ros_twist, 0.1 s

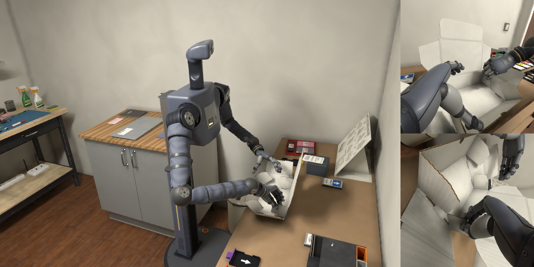R 487 -109 866, 61 7 -79, -12 99 0, 0, tips 19 39 124, 23 52 125, 5 50 124, -10 39 115, -27 49 109. L 382 65 930, 14 -75 -65, -92 13 -36, 96, tips 15 24 116, 21 -117 117, 4 -118 118, -12 -119 114, -28 -115 94. Base. Camera 730 -1289 1789, -43 81 -41, 89 44 -7

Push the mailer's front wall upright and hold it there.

right_twist: {linear: {x: 0.000, y: 0.000, z: 0.000}, angular: {x: 0.00, y: 0.00, z: 0.00}}
right_gripper: {position: 0.000}
right_thumb: {thumb_x: 0.000, thumb_y: 0.000, thumb_z: 0.000}
right_index: {index_x: 0.000, index_y: 0.000, index_z: 0.000}
right_middle: {middle_x: 0.000, middle_y: 0.000, middle_z: 0.000}
right_ring: {ring_x: 0.000, ring_y: 0.000, ring_z: 0.000}
right_little: {little_x: 0.000, little_y: 0.000, little_z: 0.000}
left_twist: {linear: {x: -0.021, y: 0.015, z: 0.000}, angular: {x: -0.41, y: 0.21, z: 0.53}}
left_gripper: {position: 0.096}
left_thumb: {thumb_x: 0.000, thumb_y: 0.000, thumb_z: 0.000}
left_index: {index_x: 0.000, index_y: 0.000, index_z: 0.000}
left_middle: {middle_x: 0.000, middle_y: 0.000, middle_z: 0.000}
left_ring: {ring_x: 0.000, ring_y: 0.000, ring_z: 0.000}
left_little: {little_x: 0.000, little_y: 0.000, little_z: 0.000}
cmd_vel: {linear: {x: 0.000, y: 0.000}, angular: {z: 0.00}}
